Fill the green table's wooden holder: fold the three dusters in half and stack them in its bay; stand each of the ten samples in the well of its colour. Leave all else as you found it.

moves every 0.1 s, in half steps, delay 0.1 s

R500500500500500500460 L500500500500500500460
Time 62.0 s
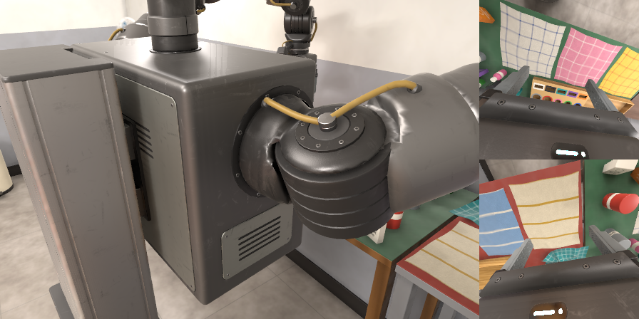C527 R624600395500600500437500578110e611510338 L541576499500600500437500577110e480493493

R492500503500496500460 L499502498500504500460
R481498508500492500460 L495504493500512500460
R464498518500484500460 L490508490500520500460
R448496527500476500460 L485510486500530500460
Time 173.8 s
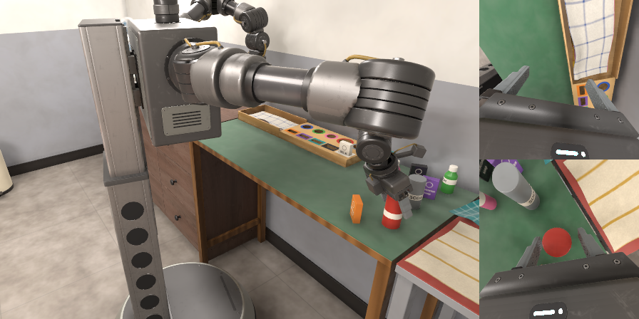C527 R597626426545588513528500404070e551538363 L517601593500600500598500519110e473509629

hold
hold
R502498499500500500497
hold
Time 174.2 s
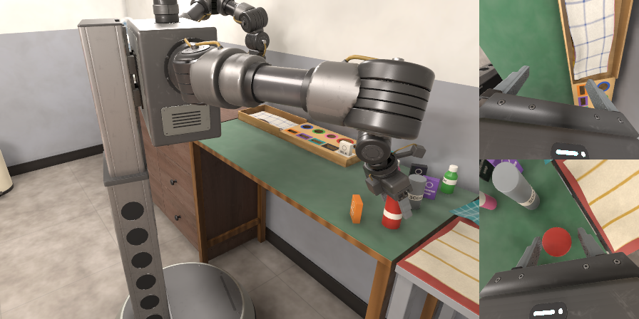C527 R597626426545588513528500404070e551538363 L517601593500600500598500519110e473509629

R500500500500500500497
hold
R500500500500500500497
hold
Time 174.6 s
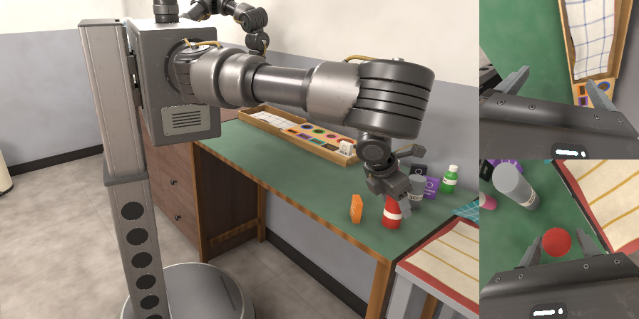C527 R597626426545588513528500404061e551538363 L517601593500600500598500519110e473509629

R500498500500500500497
hold
R498500501500500500497
hold
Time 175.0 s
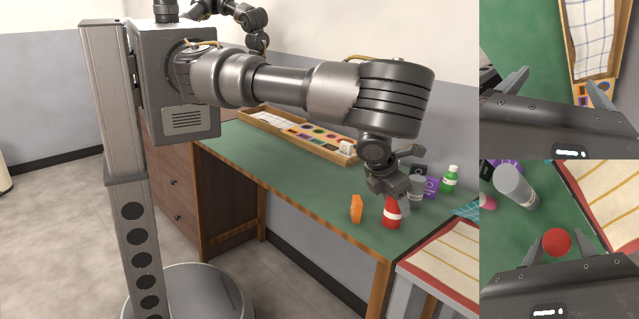C527 R597626426545588513528500404055e551538363 L517601593500600500598500519110e473509629

R500500500500500500497
hold
R500500500500500500497
hold
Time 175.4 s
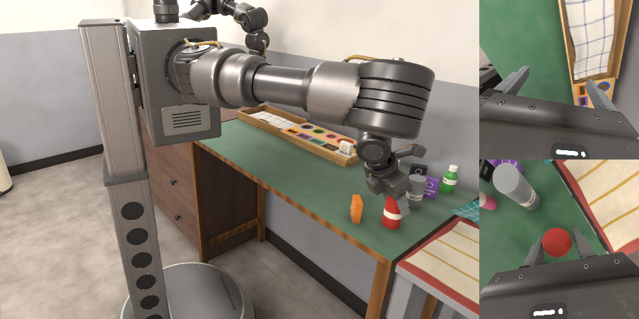C527 R597626426545588513528500404049e551538363 L517601593500600500598500519110e473509629

R500500500500500500497
hold
R500500500500500500497
hold
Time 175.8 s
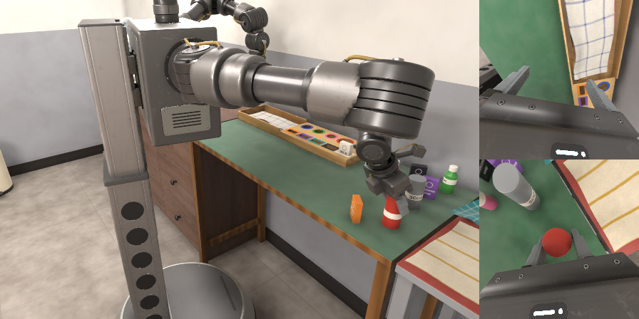C527 R597626426545588513528500404043e551538363 L517601593500600500598500519110e473509629

R499500498500500500497
hold
hold
R500500500
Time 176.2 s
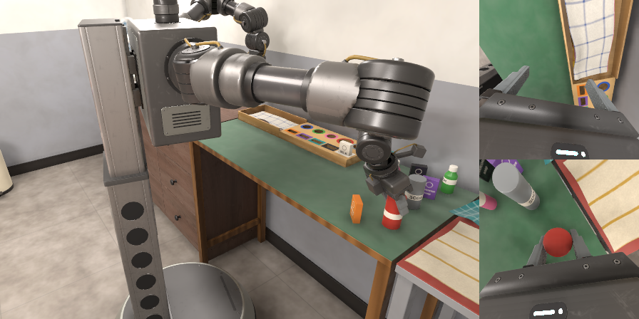C527 R597626426545588513528500404043e551538363 L517601593500600500598500519110e473509629

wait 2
R500488500
R500474500
R500456503
R499448508e501468504
R497446520
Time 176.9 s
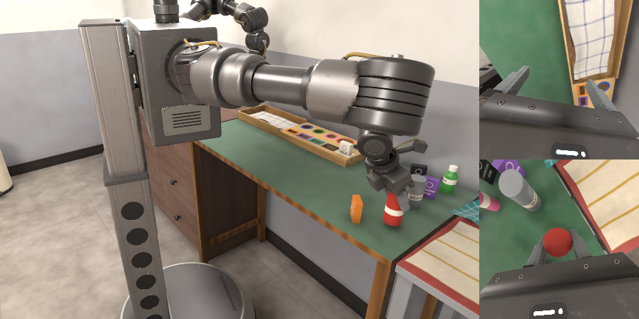C527 R597622426545588513528500404043e550536362 L517601593500600500598500519110e473509629

R494452533499498498500
R487458558499496498500
R482460582500494500500
R477464602498492501500
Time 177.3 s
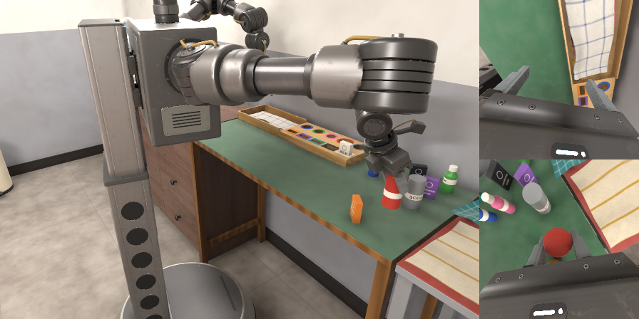C527 R596613432546588514529500404043e553529367 L517601593500600500598500519110e473509629

R477468609498490501500e554456604
R480476613500490500500e549460610
R480482610500490500500e542468607
R483490608500490500500e536480609
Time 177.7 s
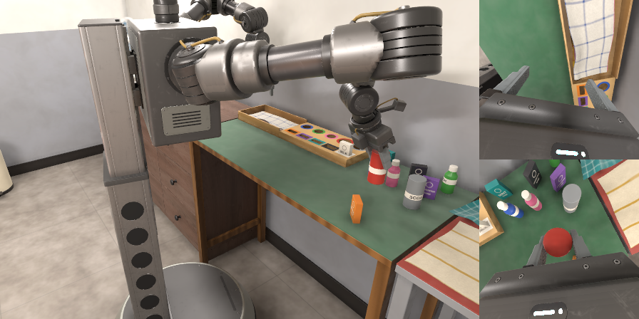C527 R592607453544588516534499406043e564522386 L517601593500600500598500519110e473508629

R484490609500490500500e530482611
R485494614501490502500e523484611
R486492618502490499500
R488494621500490500500
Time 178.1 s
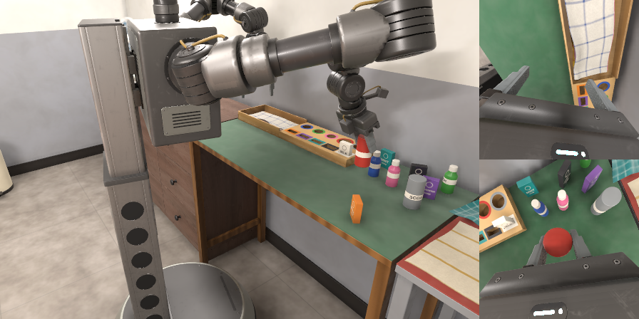C527 R590605474543588518540500408043e570518407 L517601593500600500598500519110e473509629

R491494619500490500500
R496494618500490500500
R496496616502490499500e495500600
R501496612502490499500e490500593
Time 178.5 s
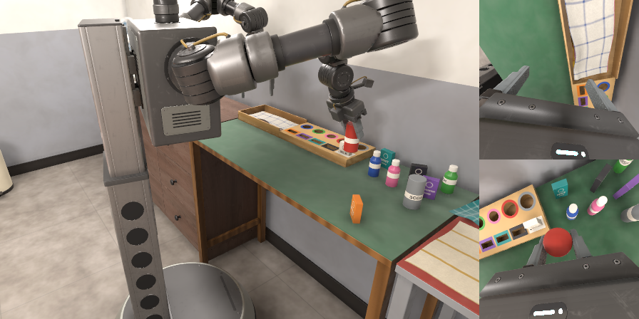C527 R588604497542588521546499411043e572517429 L517601593500600500598500519110e473509629

R505496607502490499500
R512498600500490500500
R520500597500490500500
R528506595500490500500
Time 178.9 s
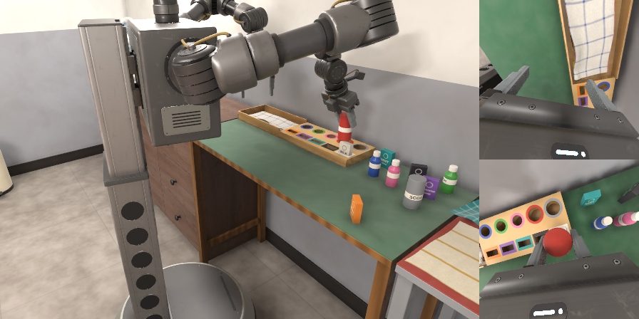C527 R589604518540588524552499415043e570518446 L517601593500600500598500519110e473509629

R536510595502492499500
R537516587502492499500
R535520576502492499500
R528524554
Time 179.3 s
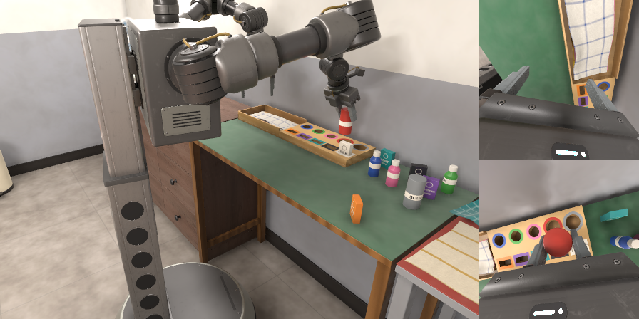C527 R596606536539588526557499418043e566523461 L517601593500600500598500519110e473509629

R518528532
R512532516
R507536510
R503532505
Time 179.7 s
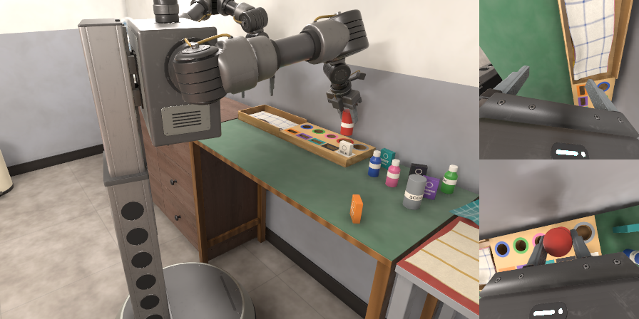C527 R600611545538588527559500419043e564529469 L517601593500600500598500519110e473509629

R501526502
R500514500
hold
hold
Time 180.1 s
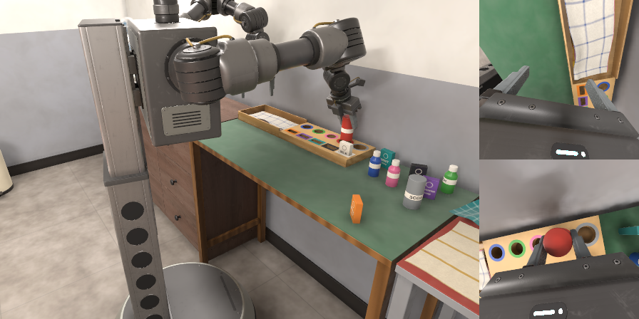C527 R600617545538588527559500419043e564533470 L517601593500600500598500519110e473509629

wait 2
R500500500
R497502500
R496506501
R496508501
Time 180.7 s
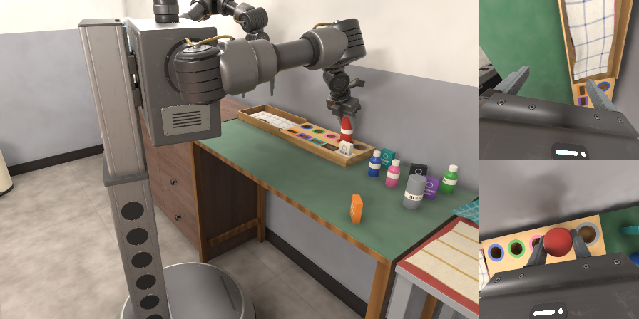C527 R600617545538588527559500419043e564533470 L517601593500600500598500519110e473509629

R498508501
R500508500
R500510500
R499510498
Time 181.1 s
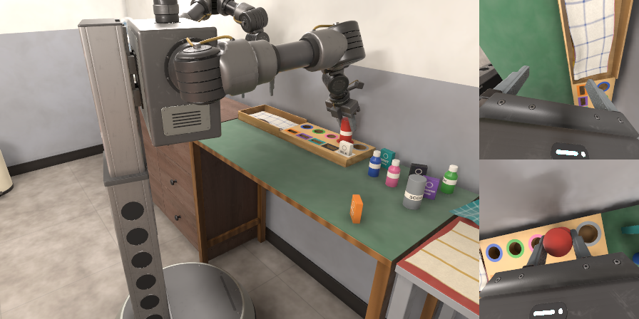C527 R600619545538588527559500419043e563535470 L517601593500600500598500519110e473509629

R499510498
R499512498
R500512500
R500512500
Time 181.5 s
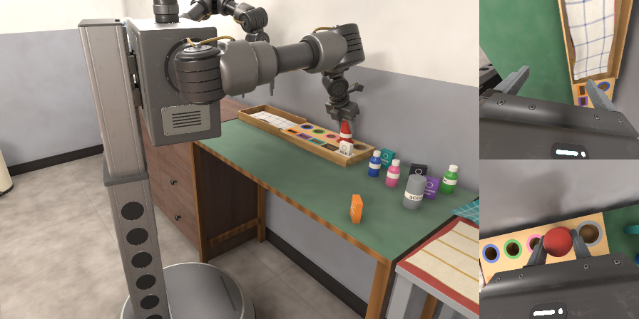C527 R600621545538588527559500419043e564536470 L517601593500600500598500519110e473509629

R500512500
R499512498
R499512498
R500510500
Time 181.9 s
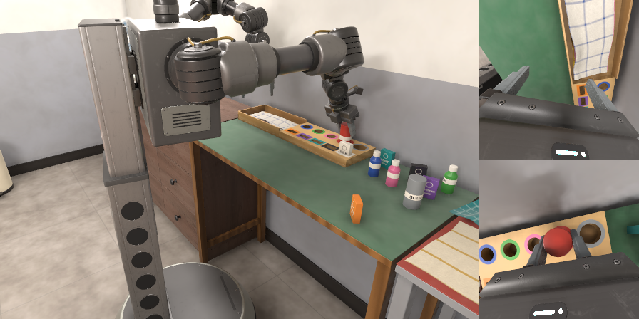C527 R600624545538588527559500419043e563538471 L517601593500600500598500519110e473509629

R500510500
R500498500
hold
hold
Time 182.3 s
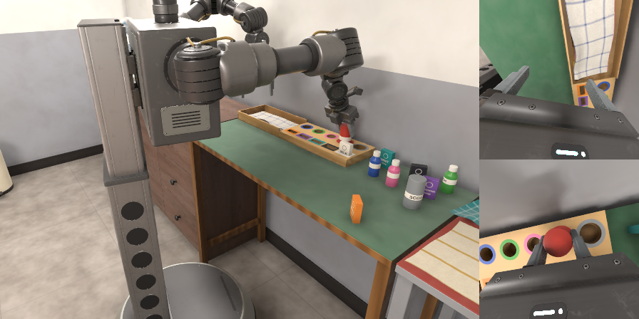C527 R600624545538588527559500419043e563538471 L517601593500600500598500519110e473509629

hold
hold
hold
R500500500500500500511
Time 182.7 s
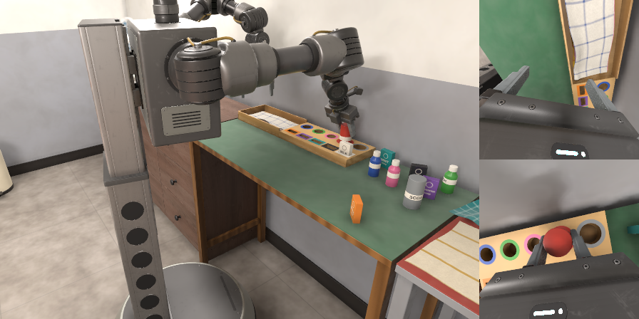C527 R600624545538588527559500419043e563538471 L517601593500600500598500519110e473509629

hold
hold
hold
hold
hold
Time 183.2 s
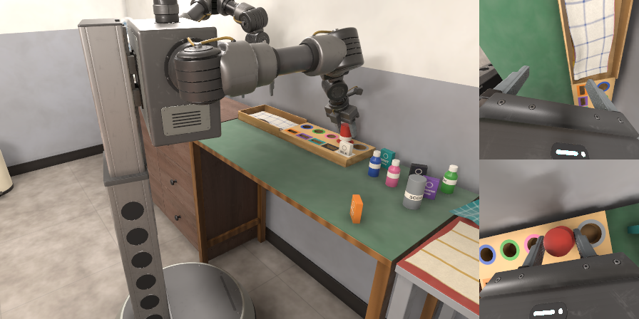C527 R600624546538588527559500419054e563538471 L517601593500600500598500519110e473509629

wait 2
R498490497
R494478495
R489462491
R485452489
R482452486
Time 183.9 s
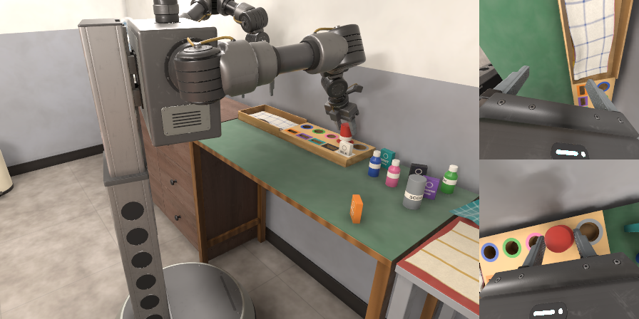C527 R599621545538588527559500419054e564535469 L517601593500600500598500519110e473509629

R481458484500500500516
R479468481
R481476474
R485482459
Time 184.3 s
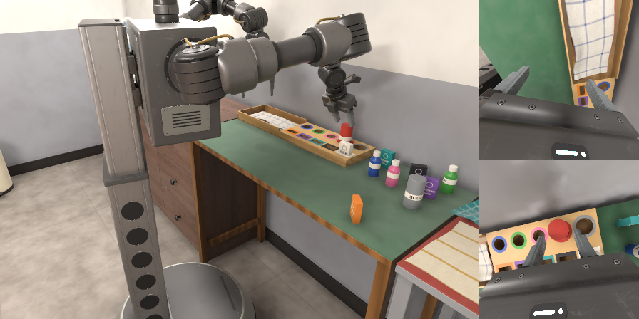C527 R595612542539588528559500419057e565529465 L517601593500600500598500519110e473509629

R493484441500502503500
R502486420
R508490404501504502500
R514490392500504500500e522478403
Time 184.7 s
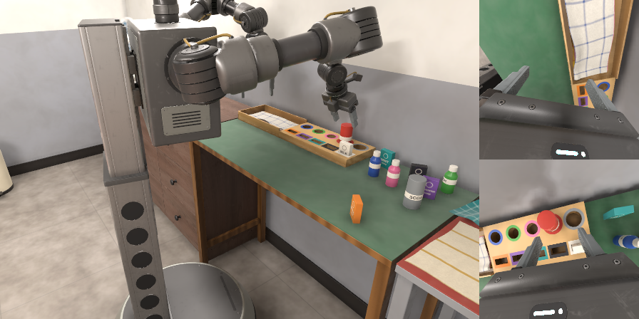C527 R593609531538588527558500419070e569526455 L517601593500600500598500519110e473509629

R519490386500504500500
R521492382498504501500
R523496381498506501500
R523496388500506500500
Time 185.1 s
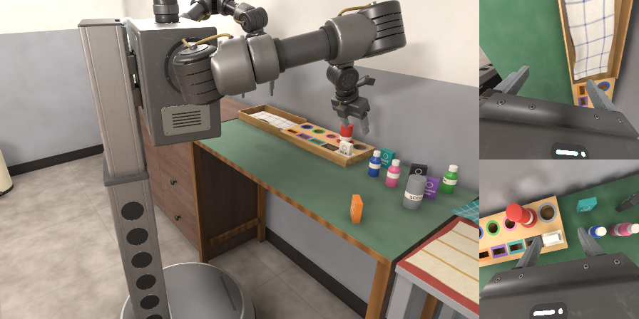C527 R596607510539588527556500417070e572522435 L517601593500600500598500519110e473509629

R522498393500506500500
R523500398
R525502397498506501500e488500403
R527504393500506500500e482502402
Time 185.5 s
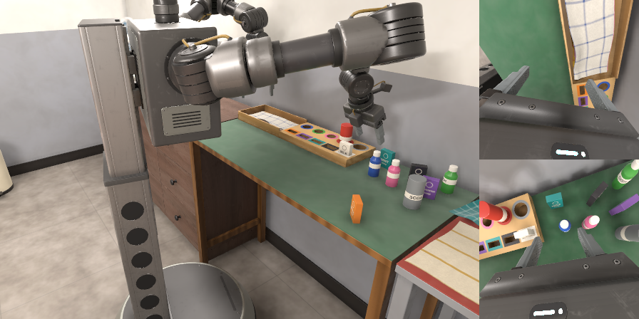C527 R600607489540588525553500415070e572523414 L517601593500600500598500519110e473509629

R528506391500508500500
R532508389500508500500
R533508391500508500500
R530510398500506500500
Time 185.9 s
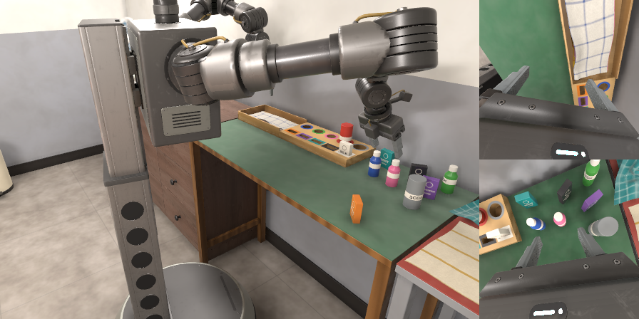C527 R606608468541588523549501413070e568524395 L517601593500600500598500519110e473509629

R525510408498506501500
R522510423498506501500e475506447
R519512440
R515514462
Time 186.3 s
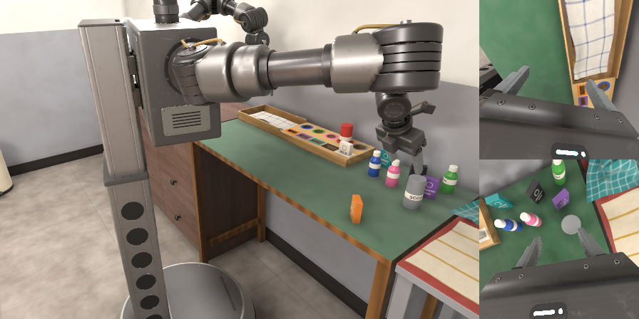C527 R611610448541589521545500411070e561527379 L517601593500600500598500519110e473509629

R511516477500502500500
R509520491
R510526497
R513534505
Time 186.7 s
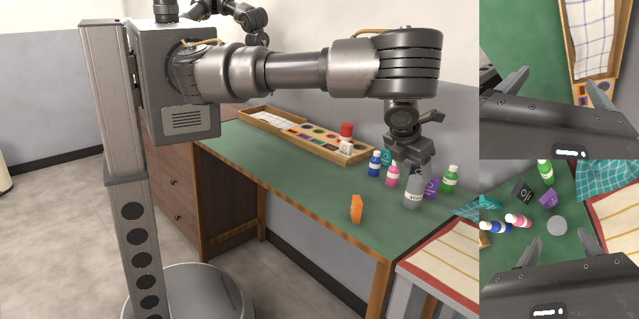C527 R613614444541589521544500410070e561530377 L517601593500600500598500519110e473509629

R516538508
R521544512
R523544515
R520540515
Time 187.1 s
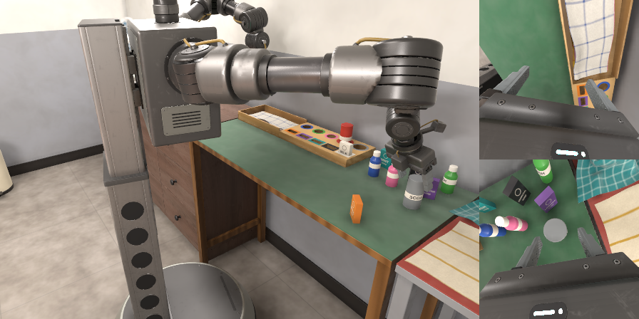C527 R617621445541589521544500410070e563535381 L517601593500600500598500519110e473509629

R516528513
R510516507
hold
hold
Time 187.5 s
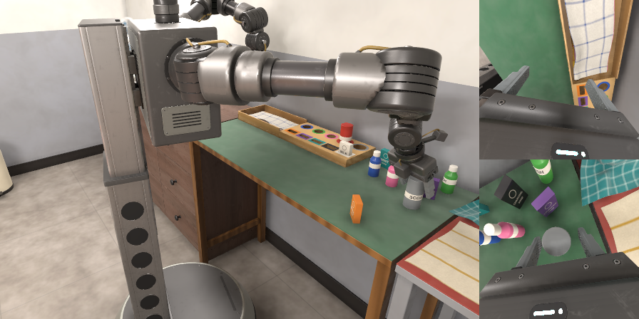C527 R620626447541589521544500410070e565537384 L517601593500600500598500519110e473509629

hold
hold
R498500501500500500497
hold
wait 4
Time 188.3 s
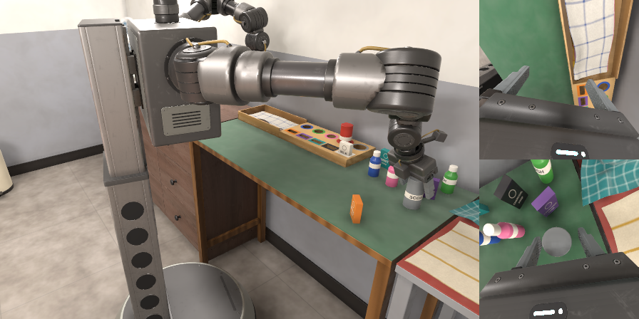C527 R620626448542589521544500410070e565537384 L517601593500600500598500519110e473509629

hold
R500498500500500500497
hold
R500500500500500500497
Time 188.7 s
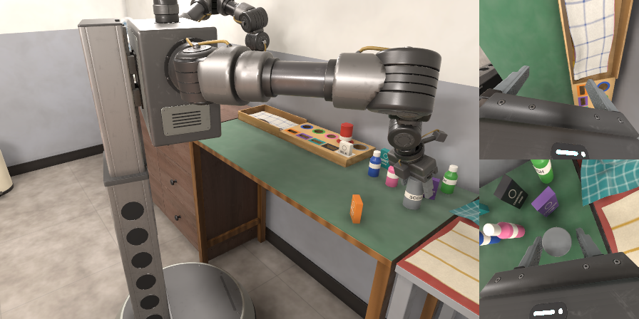C527 R620626448541589521544500410064e565537384 L517601593500600500598500519110e473509629

R500500500
R500500500500500500497
hold
R500500500500500500497
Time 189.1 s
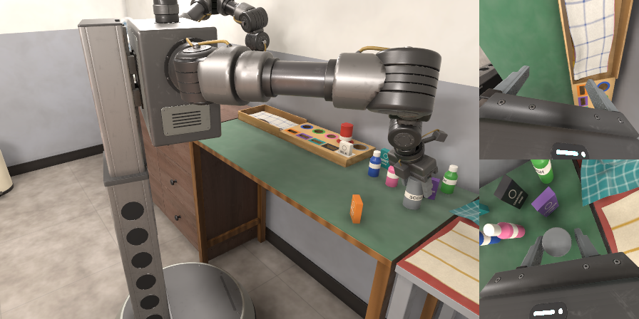C527 R620626448541589521544500410058e565537384 L517601593500600500598500519110e473509629

hold
R500500500500500500497
hold
R500500500500500500497
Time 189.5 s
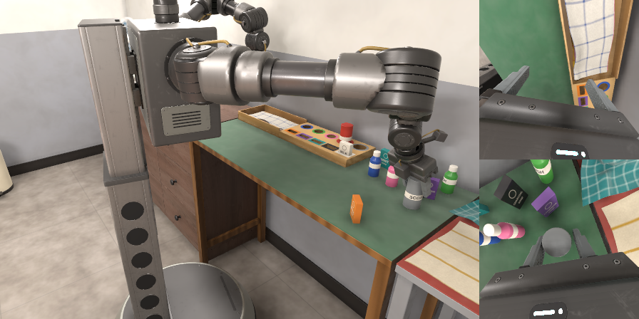C527 R620626448541589521544500410052e565537384 L517601593500600500598500519110e473509629

hold
R499500498500500500497
hold
R500498500500500500497
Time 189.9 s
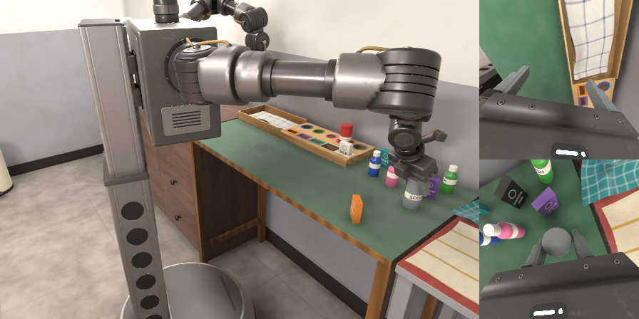C527 R620626448541589521544500410046e565537384 L517601593500600500598500519110e473509629

hold
R500498500500500500497
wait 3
R500500500
hold
